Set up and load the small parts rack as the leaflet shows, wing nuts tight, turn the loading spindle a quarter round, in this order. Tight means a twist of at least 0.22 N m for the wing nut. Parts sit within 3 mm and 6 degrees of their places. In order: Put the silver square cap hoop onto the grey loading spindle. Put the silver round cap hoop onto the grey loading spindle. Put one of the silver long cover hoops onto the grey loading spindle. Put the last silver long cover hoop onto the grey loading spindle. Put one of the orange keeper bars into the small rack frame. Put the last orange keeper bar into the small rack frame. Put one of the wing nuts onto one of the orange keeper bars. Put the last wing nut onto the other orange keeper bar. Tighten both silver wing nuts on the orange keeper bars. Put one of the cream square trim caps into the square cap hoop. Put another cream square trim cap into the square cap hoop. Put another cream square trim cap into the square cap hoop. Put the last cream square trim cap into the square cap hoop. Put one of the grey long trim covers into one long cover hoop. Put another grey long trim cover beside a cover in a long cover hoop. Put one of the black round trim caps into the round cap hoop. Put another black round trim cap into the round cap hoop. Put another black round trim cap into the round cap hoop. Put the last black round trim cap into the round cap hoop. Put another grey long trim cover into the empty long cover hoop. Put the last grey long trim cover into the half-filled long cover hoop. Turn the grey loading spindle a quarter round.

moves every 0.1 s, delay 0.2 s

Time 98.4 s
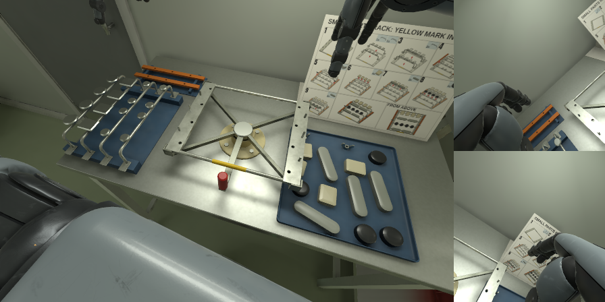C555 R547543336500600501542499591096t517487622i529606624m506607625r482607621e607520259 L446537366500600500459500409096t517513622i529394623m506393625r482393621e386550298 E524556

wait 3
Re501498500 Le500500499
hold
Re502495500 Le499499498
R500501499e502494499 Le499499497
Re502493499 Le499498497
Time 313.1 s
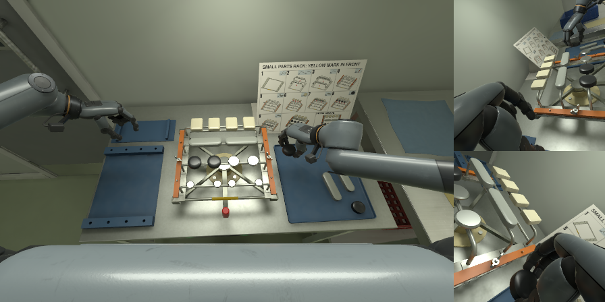C560 R550646341501600501447500585040t516516623i526573625m506572624r487542558e621557265 L416628346523597489424511435024t517482624i526426625m506456575r487460566e371553256 E500560

R438495484
R440499484
R443500485500500500500e469534524
R457502489e473525520
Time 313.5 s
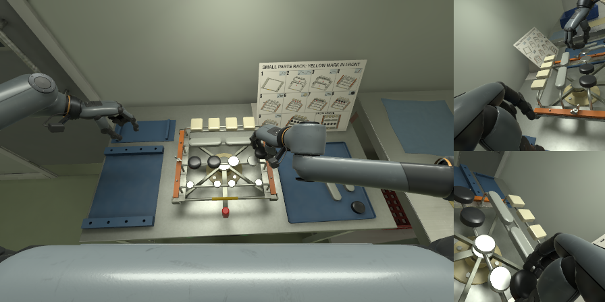C560 R524641334501600501447500585040t516516623i526573625m506572624r487542558e614569274 L416628346523597489424510435024t517482624i526426625m506456575r487460566e371553256 E500560

R473503493
R487501496
hold
hold
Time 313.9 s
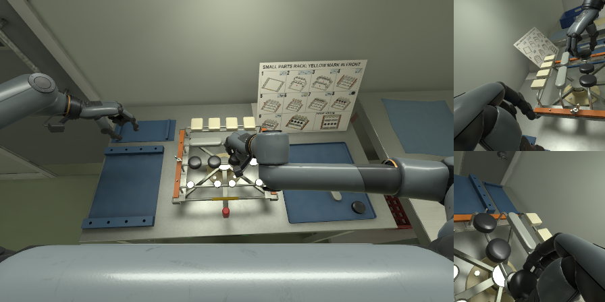C560 R505641330501600501447500585040t516516623i526573625m506572624r487542558e604580282 L416628346523597489424511435024t517482624i526426625m506456575r487460566e371553256 E500560

hold
R499503501
R499505501501501499500
R500507500
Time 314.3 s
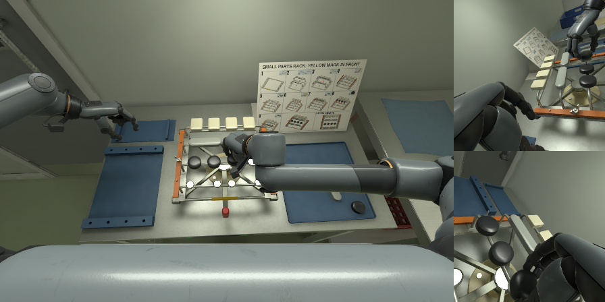C560 R504641329501600501447500585040t516516623i526573625m506572624r487542558e603581282 L416628346523597489424510435024t517482624i526426625m506456575r487460566e371553256 E500560

R501508500
R500508500
R500507500
R500505500
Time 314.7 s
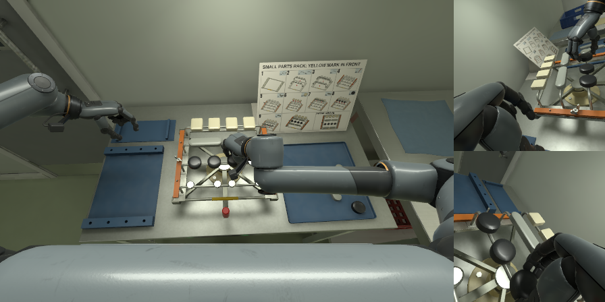C560 R504644330501600502448499585040t516516623i526573625m506572624r487542558e602582281 L416628346523597489424511435024t517482624i526426625m506456575r487460566e371553256 E500560

hold
hold
hold
hold
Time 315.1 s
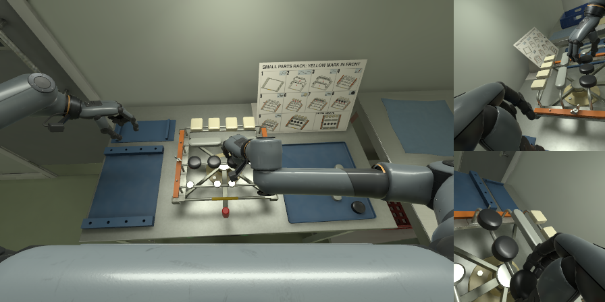C560 R504646330502600502448499585040t516516623i526573625m506572624r487542558e601583281 L416628346523597489424510435024t517482624i526426625m506456575r487460566e371553256 E500560

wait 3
R500499500t500504500i500498500m500498500
Rt500501500i500499500m500499500
R500499500t500499500i500501500m500501500
Rt500498500i500502500m500502500
Rt500498500i500503500m500503500
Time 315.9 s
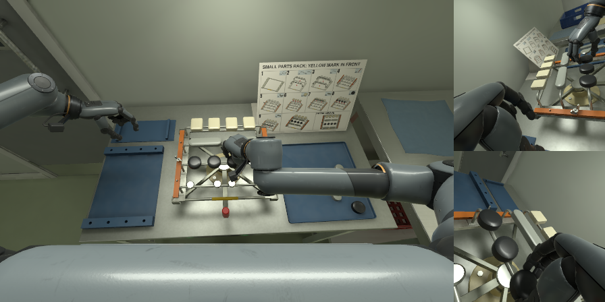C560 R504646330501600502448499585041t516515623i526574625m506572625r487542558e601583281 L416628346523597489424511435024t517482624i526426625m506456575r487460566e371553256 E500560

R500499500t500497500i500503500m500503500
R500494500t500496500i501506500m500508500r500499503
R501488499t500498500r500499505
R508481498500499500500r500499506
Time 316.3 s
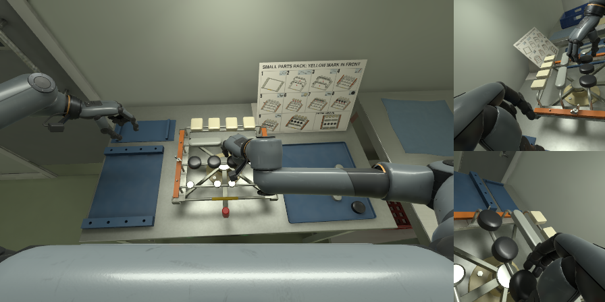C560 R504646330501600502448499585047t516513623i526577625m506575625r487542558e601583281 L416628346523597489424511435024t517482624i526426625m506456575r487460566e371553256 E500560

R518478496r500499505
R533485492500498500500e528471483
R547496488499496500500r500500502
R556505485499496500500t501501500
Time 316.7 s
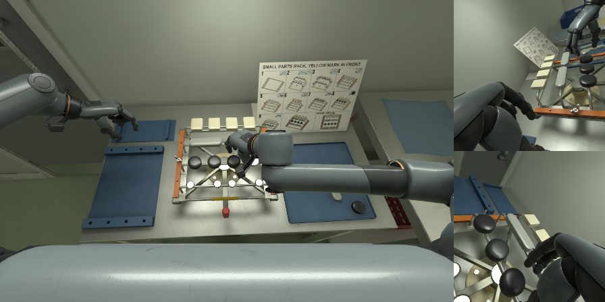C560 R509638328501600502447499585054t516511623i527581625m506582625r487540565e606578280 L416628346523597489424511435024t517482624i526426625m506456575r487460566e371553256 E500560

R560509485500496500500
R560512485500496500500
R558514485499496500500
R556518485499496500500
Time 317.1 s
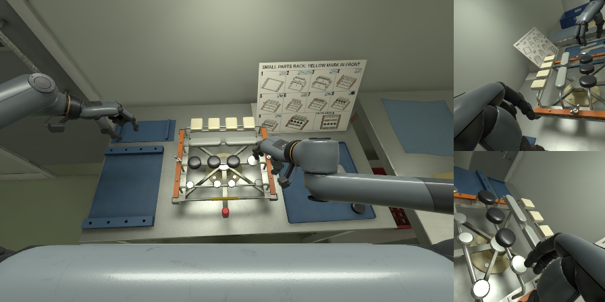C560 R533640322501600502441499581053t517512623i527581625m506582625r487540566e620563265 L416628346523597489424511435024t517482624i526426625m506456575r487460566e371554256 E500560

R556521486500496500500
R556523486500496500500
R555523486500496500500
R554523486499497501500
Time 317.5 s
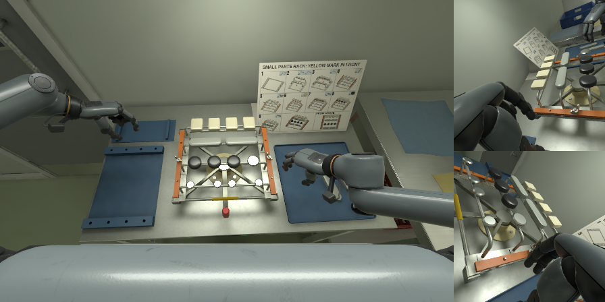C560 R558648316501600502436500577053t517512623i527581625m506582625r487540566e625547250 L416628346523597489424511435024t517482624i526426625m506456575r487460566e371554256 E500560

R553523485499497500500
R553523485500497500500
R555524485500497500500
R556524485500496500500
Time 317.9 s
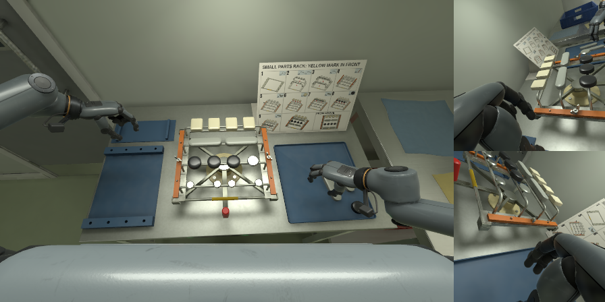C560 R580657310501600501432500573053t517512623i527581625m506582625r487540566e626546240 L416628346523597489424511435024t517482624i526426625m506456575r487460566e371554256 E500560

R555524485500496500500
R553524486499496500500
R550523486499497499500
R540517490500497499500
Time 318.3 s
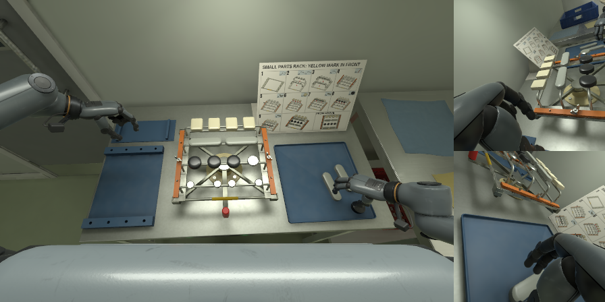C560 R604667303500600501428499569053t517512623i527581625m506582625r487540566e625552233 L416628346523597489424511435024t517482624i526426625m506456575r487460566e371554256 E500560

R527511493
R513506496
hold
R500500500
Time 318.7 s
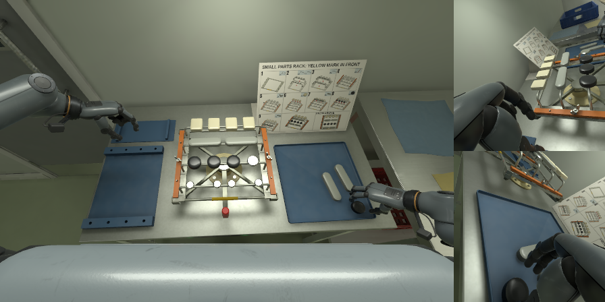C560 R620674299501600501425500566053t517512623i527581625m506582625r487540566e624558233 L416628346523597489424510435024t517482624i526426625m506456575r487460566e371553256 E500560

hold
hold
R501504500
R501508501
R500512501
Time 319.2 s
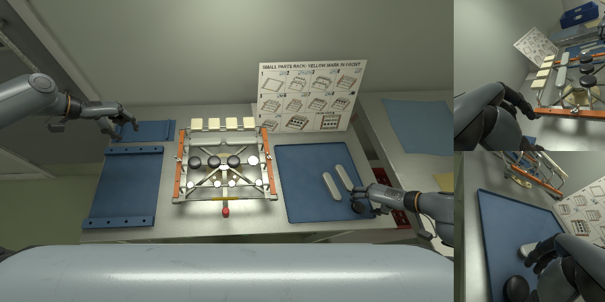C560 R620674299501600501425500566053t517512623i527581625m506582625r487540566e624559233 L416628346523597489424510435024t517482624i526426625m506456575r487460566e371553256 E500560

R499513501
R499512500
R500509500500499500500
R500505500
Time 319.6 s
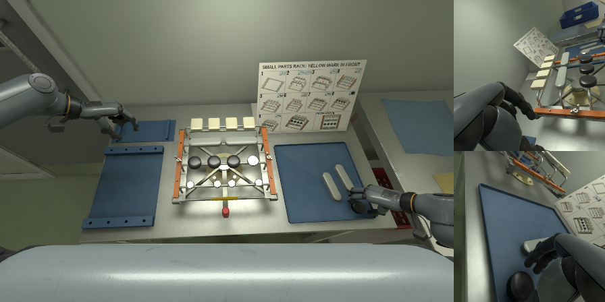C560 R620679300501600501425500566053t517512623i527581625m506582625r487540566e623564233 L416628346523597489424511435024t517482624i526426625m506456575r487460566e371553256 E500560

R500502500
hold
hold
Rt500505500i500496500m500496500
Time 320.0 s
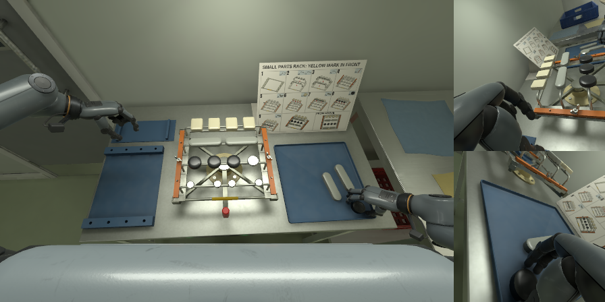C560 R620681300501600501425500566053t517512623i527581625m506581625r487540566e623566234 L416628346523597489424511435024t517482624i526426625m506456575r487460566e371553256 E500560

Ri500495500m500495500
Rt500505500
Rt500505500i500495500m500495500
Ri500495500m500495500
Rt500504500i500495500m500495500
Rt500499500i500495500m500501500
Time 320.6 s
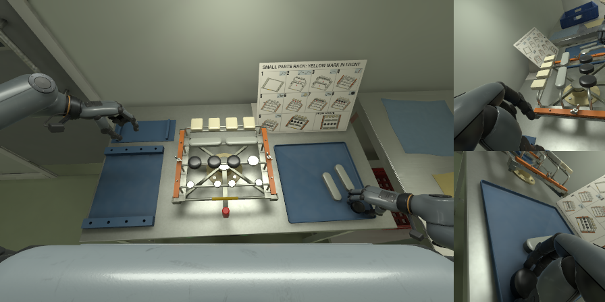C560 R620681300501600501425500566043t517516623i526577625m506575625r487540566e623566234 L416628346523597489424511435024t517482624i526426625m506456575r487460566e371554256 E500560

Rt500502500i500499500m500499500
Rt500506499i500498499m500497499r500500499
Rt500508499r500500497
R500499500i500497499
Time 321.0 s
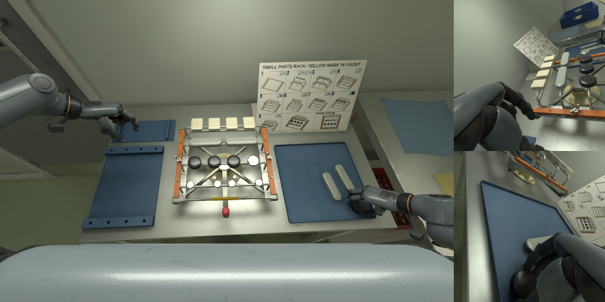C560 R620681300501600501425500566042t517516624i526575625m506574625r487540566e623566234 L416628346523597489424511435024t517482624i526426625m506456575r487460566e371554256 E500560

R499493500i500497500r500500497
R495483502500501500500m500497499r500500497
R486473505500502500500
R472468509500503500500r500500497
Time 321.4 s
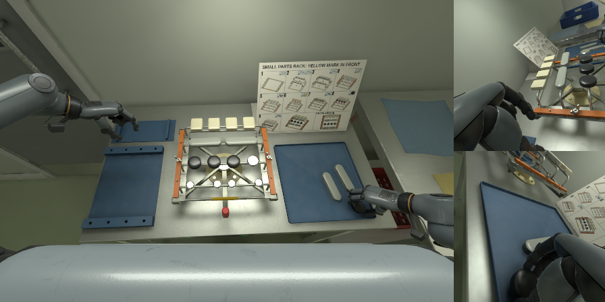C560 R620679300501600501425500566041t517517623i526575624m506573624r487540563e623565234 L416628346523597489424510435024t517482624i526426625m506456575r487460566e371553256 E500560

R456470513500504500500
R445474516500504500500
R442476518500504501500t501507500r500501498
R443477519500505501500
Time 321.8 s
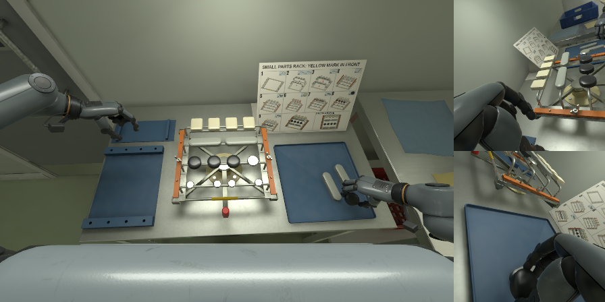C560 R605667304501600500428501570041t516517623i526575625m506573624r487541560e625553233 L416628346523597489424510435024t517482624i526426625m506456575r487460566e371554256 E500560

R447479516500505501500
R450480515500504501500
R450480515501503501500
R452481516501503500500
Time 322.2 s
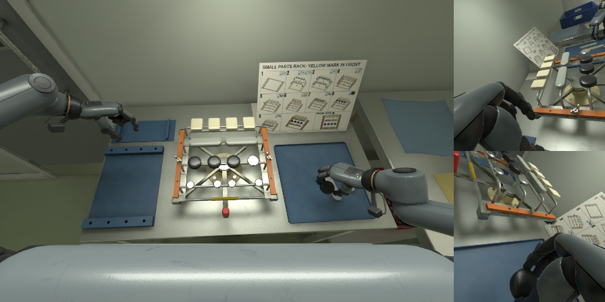C560 R581657311501600500433500575040t517517624i526575625m506573624r487541558e626547238 L416628346523597489424510435024t517482624i526426625m506456575r487460566e371553256 E500560

R450481516500504500500e498502525 Le500500500
R446478517500504500500
R442478515499504500500
R441479517500504500500
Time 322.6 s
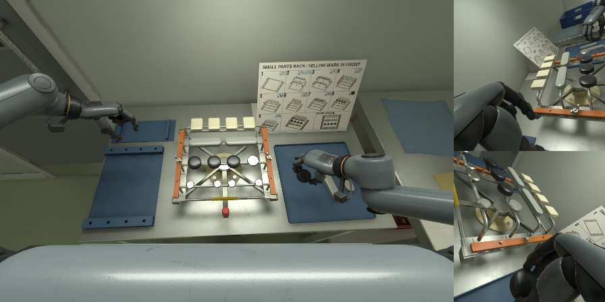C560 R560649318500600501438500579040t517517624i526575625m506573624r487541558e625546249 L416628346523597489424510435024t517482624i526426625m506456575r487460566e371553256 E500560

R440484517500505500500
R441490518500505500500
R449496516501504500500
R462499512501503500500
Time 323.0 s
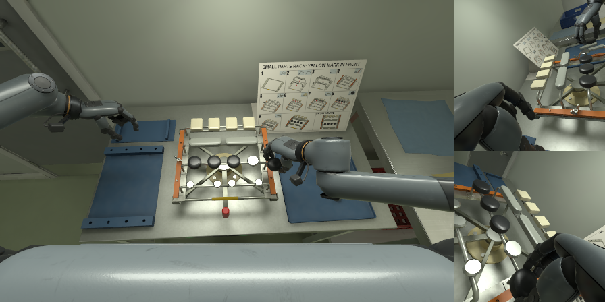C560 R535641326500600500444500583040t517517624i526575625m506573624r487541558e622557263 L416628346523597489424510435024t517482624i526426625m506456575r487460566e371553256 E500560

R478500506501502500500
R491500502
Re498499504
hold
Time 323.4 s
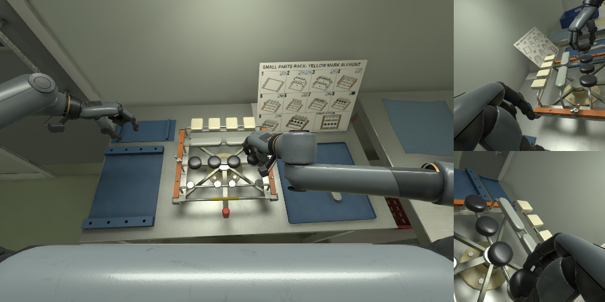C560 R521641330500600501447500585040t517517624i526575625m506573624r487541558e614570273 L416628346523597489424510435024t517482624i526426625m506456575r487460566e371553256 E500560

R500500500
hold
R500502500
R501504499
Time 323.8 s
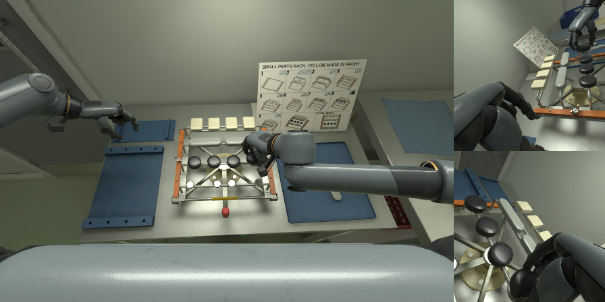C560 R520641330500600501447499585040t517517624i526575625m506573624r487541558e613570274 L416628346523597489424510435024t517482624i526426625m506456575r487460566e371553256 E500560

R502506498500500499500
R501507499
R500508500
R500508500
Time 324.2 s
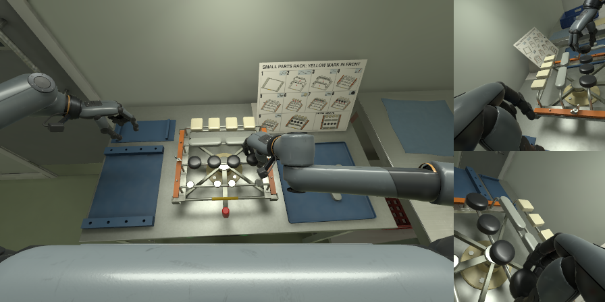C560 R521643330501600501447500585040t517517624i526575625m506573624r487541558e613570274 L416628346523597489424511435024t517482624i526426625m506456575r487460566e371553256 E500560

R500507500
hold
hold
hold
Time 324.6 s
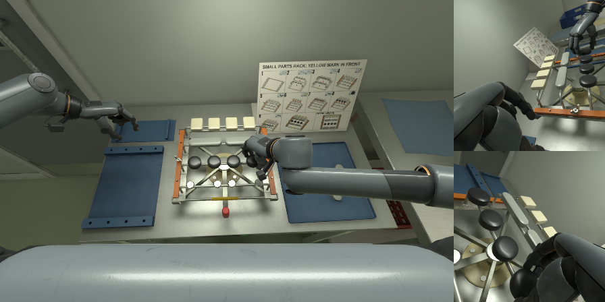C560 R521646330501600501447500585040t517517624i526575625m506573624r487541558e613572274 L416628346523597489424510435024t517482624i526426625m506456575r487460566e371553256 E500560

Rt500504500i500498500m500498500
R500499500t500501500i500499500m500499500
Rt500499500i500501500m500501500
Rt500498500i500502500m500502500
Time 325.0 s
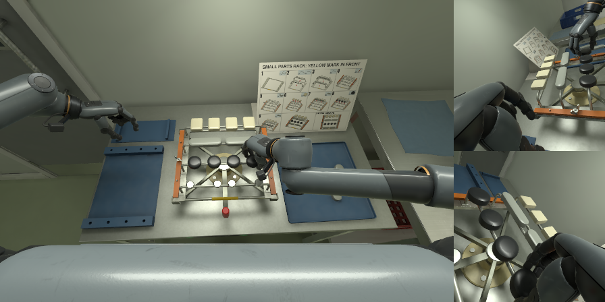C560 R521646330501600501447500585041t517517624i526575625m506574625r487541558e612573274 L416628346523597489424510435024t517482624i526426625m506456575r487460566e371553256 E500560

Rt500498500i500503500m500503500
R500499500t500497500i500503500m500503500
R500494500t500496500i500504500m500505500r500499503
R502488500500501500500t500498500r500499505
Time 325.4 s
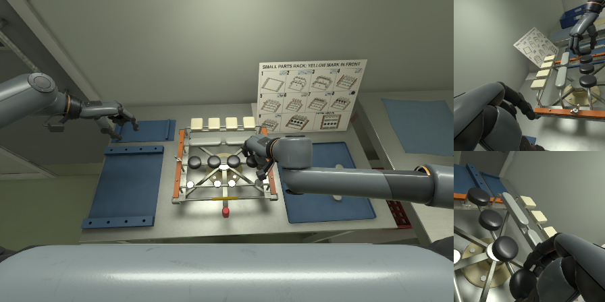C560 R521646330501600501447500585045t517515624i526577625m506576625r487541558e612572274 L416628346523597489424511435024t517482624i526426625m506456575r487460566e371553256 E500560

R508483499500505500500m500503500r500499506
R515482498500511500500i500501500r500500505
R529491497500520500500r500500504
R540504495500527500500
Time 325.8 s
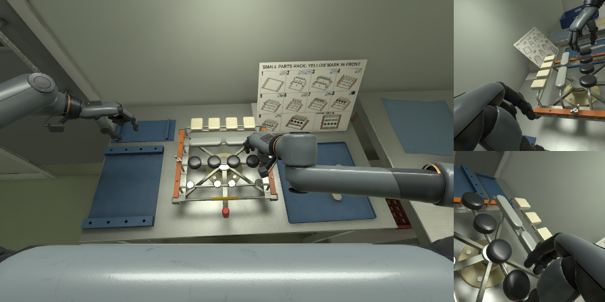C560 R523640329501600501452500588052t517512624i527580625m506581625r487540563e614570273 L416628346523597489424510435024t517482624i526426625m506456575r487460566e371553256 E500560

R547515494500531500500e510498475
R548520494500533500500e507500478
R549524494500534500500e505503480
R548525494500534500500
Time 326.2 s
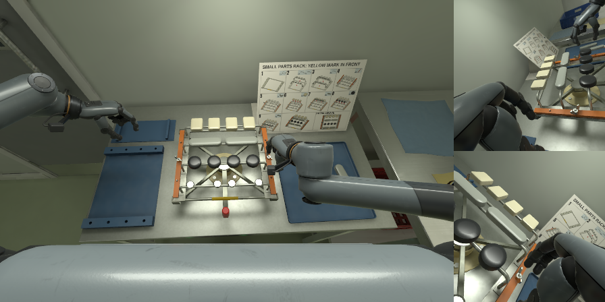C560 R540643328501600501491500600052t517512624i527581625m506581625r487540566e618568264 L416628346523597489424511435024t517482624i526426625m506456575r487460566e371553256 E500560

R549526494500534499500
R550527494500534499500
R549527494500534500500
R548526494500534500500e498508493
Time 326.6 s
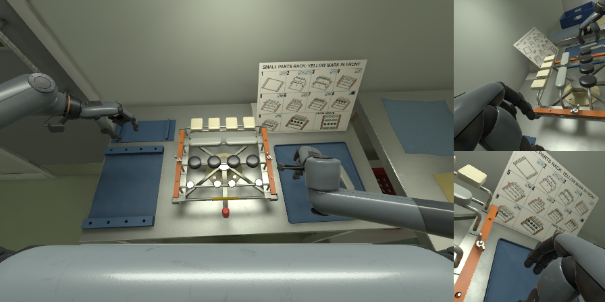C560 R561653325501600500540499592052t517512624i527581625m506581625r487540566e620570256 L416628346523597489424511435024t517482624i526426625m506456575r487460566e371553256 E500560

R548526493500534499500e497509496
R548526493500533499500e497510496
R547526494499532499500
R543523495499530500500
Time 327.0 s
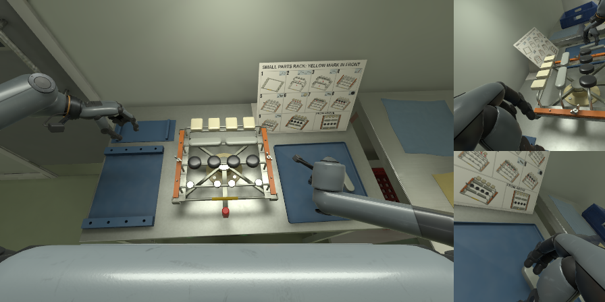C560 R582664322500600501580499561052t517512624i527581625m506581625r487540566e619573252 L416628346523597489424511435024t517482624i526426625m506456575r487460566e371553256 E500560

R533518495500523499500
R521511497500515499500
R511505498500508499500
hold
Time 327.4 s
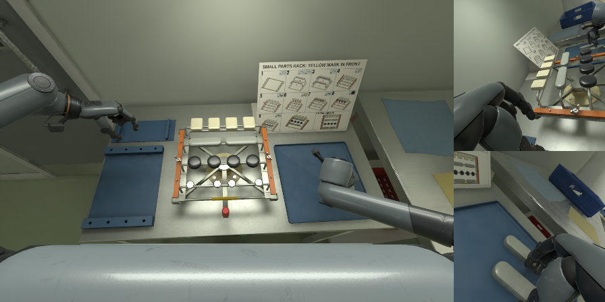C560 R599673320501600500597499526052t517512624i527581625m506581625r487540566e618578250 L416628346523597489424510435024t517482624i526426625m506456575r487460566e371553256 E500560

hold
hold
R500505501t500502500i500497500m500497500
R500509501500500501500t500505500i500495500m500495500
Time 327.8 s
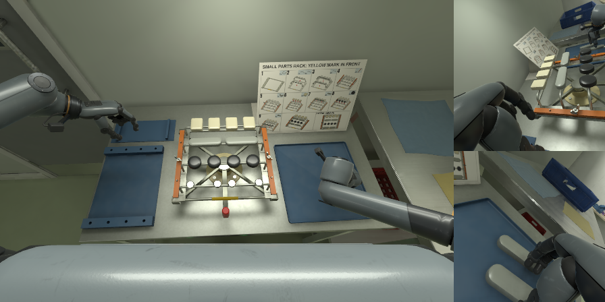C560 R601674320501600500598499521052t517512624i527581625m506581625r487540566e617579250 L416628346523597489424511435024t517482624i526426625m506456575r487460566e371553256 E500560

R500512500m500495500
R500513500t500505500i500497500
R500512500t500504499i500498499m500498499
R500508500t500501500i500499500m500499500
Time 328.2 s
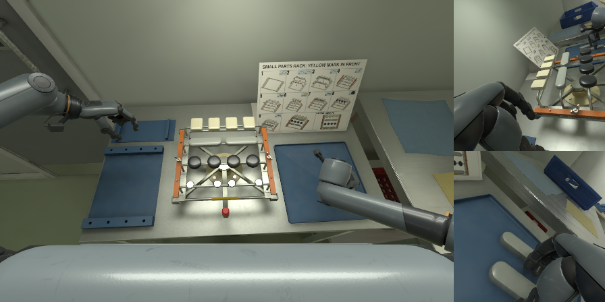C560 R601678320500600500598500521043t517516624i526576625m506576625r487540566e616581250 L416628346523597489424510435024t517482624i526426625m506456575r487460566e371553256 E500560

R500504499
R500502499t500499500
hold
hold
Rt500505500i500495500m500495500
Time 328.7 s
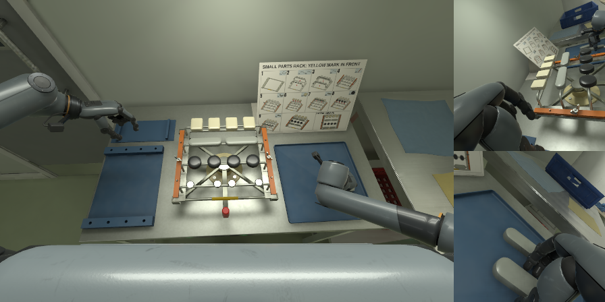C560 R601681320500600501598500521040t517519624i526575625m506575625r487540566e615583251 L416628346523597489424511435024t517482624i526426625m506456575r487460566e371553256 E500560

hold
Ri499495500m500495500
Rt500505500i499494500m500495500
Ri499494500m500495500
Rt500502500i499494500m500498500
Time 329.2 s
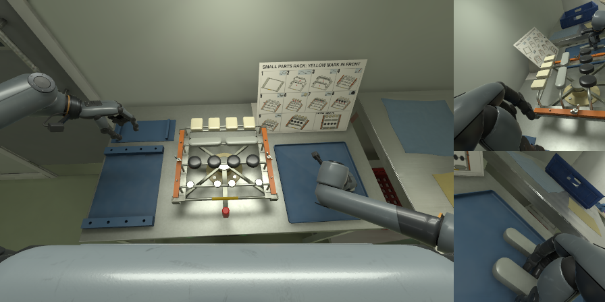C560 R601681320500600501598499521032t517522624i526571625m506570625r487540566e615583251 L416628346523597489424511435024t517482624i526426625m506456575r487460566e371553256 E500560

Ri500498499
Rt500507499i500497499m500498499r500500499
Rt501509498m500497499r500500497
Ri500496499m500496498
R501498500r500500497e501496503
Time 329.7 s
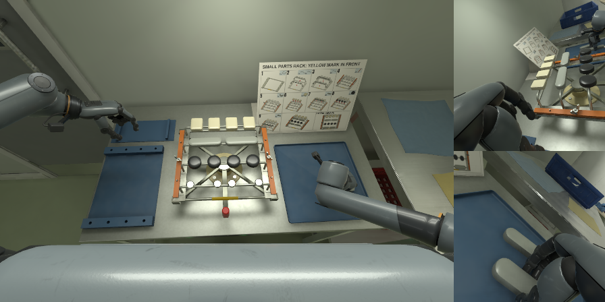C560 R601681320500600501598500521028t517523624i525568625m506568625r487540566e615583251 L416628346523597489424511435024t517482624i526426625m506456575r487460566e371553256 E500560

R500492500m500496499r500500497
R495482500500498500500
R486471499500495500500r500500497
R473465497500491500500
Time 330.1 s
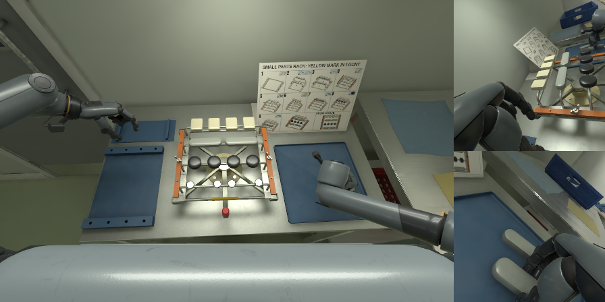C560 R600679320500600500598500521027t517524624i525568625m506568625r487540562e615582251 L416628346523597489424510435024t517482624i526426625m506456575r487460566e371553256 E500560

R460465496500486500500
R451467496500483500500r500501498e502495505
R446468496500482500500e499500509
R445469495499482500500e496505510
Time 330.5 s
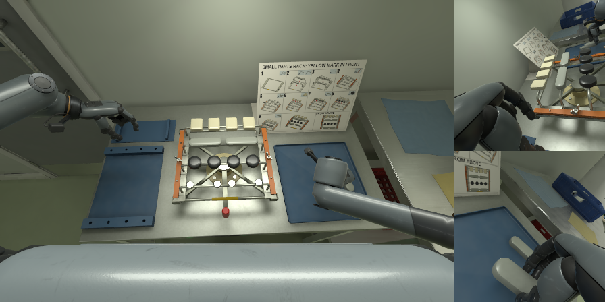C560 R587664319500600501593499537027t517524624i525568625m506568625r487540560e618577250 L416628346523597489424510435024t517482624i526426625m506456575r487460566e371553256 E500560

R446469495499482500500e493509511
R445469495500482500500e491511514
R446470495500482500500e488514517
R445474495500482500500e484517521
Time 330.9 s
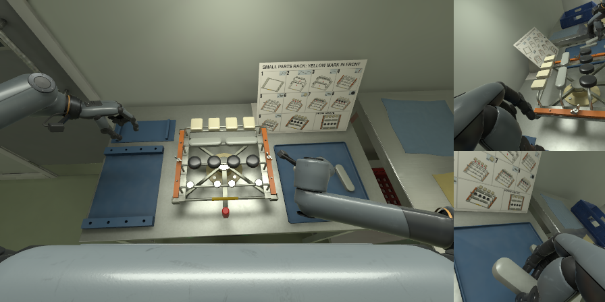C560 R563651316501600500580499560027t517524624i525568625m506568625r487541558e617578254 L416628346523597489424510435024t517482624i526426625m506456575r487460566e371553256 E500560

R442479495500481501500e479521524
R441486495499480501500e474523526
R439493494499480500500e469524527
R438498494500480500500e465521528
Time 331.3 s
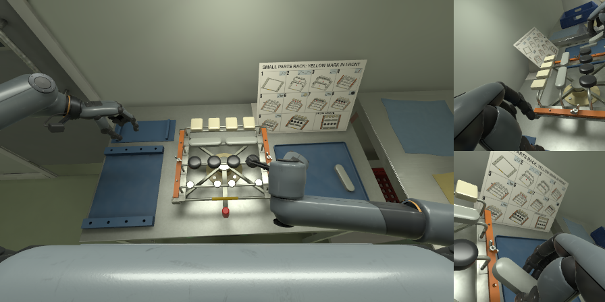C560 R539640314501600501560499580027t517524624i525568625m506568625r487541558e610586263 L416628346523597489424510435024t517482624i526426625m506456575r487460566e371553256 E500560

R438500494500479501500e463518527
R438501493500479501500e462515526
R438500493500479501500e460511525
R439500494500480501500e459508524
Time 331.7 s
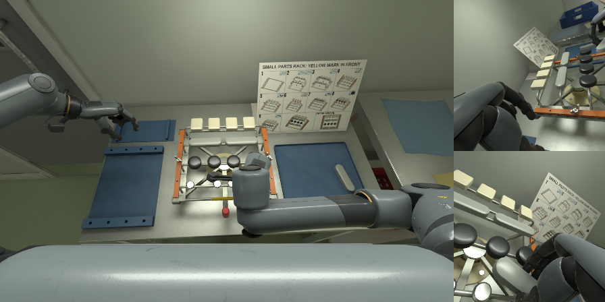C560 R513640312501600500533499594027t517524624i525568625m506568625r487541558e595595275 L416628346523597489424510435024t517482624i526426625m506456575r487460566e371553256 E500560

R441502494500481501500e460505521
R451503495500484501500e467503516
R467504497500488501500
R482503498500493501500
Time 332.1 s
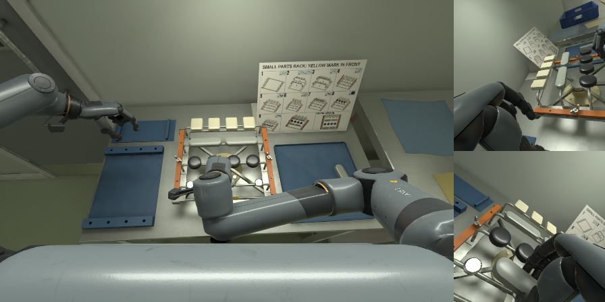C560 R487641309501600501505499600027t517524624i525568625m506568625r487541558e577599285 L416628346523597489424510435024t517482624i526426625m506456575r487460566e371553256 E500560

hold
R500500500
hold
hold
